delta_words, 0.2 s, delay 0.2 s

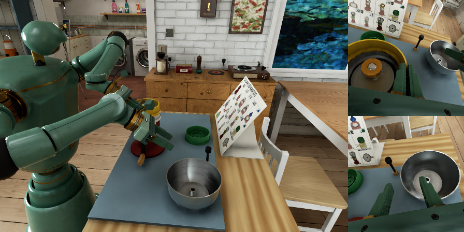R -14 389 577, 79 60 7, 8 1 -100, 50. L -123 353 748, 84 54 -8, -7 -4 -100, 3. Base. Camera 593, 0 45 89, 100 -1 0

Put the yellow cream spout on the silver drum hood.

R right 0 L down 2 away 1 tipaway 0 close 3 B500500500
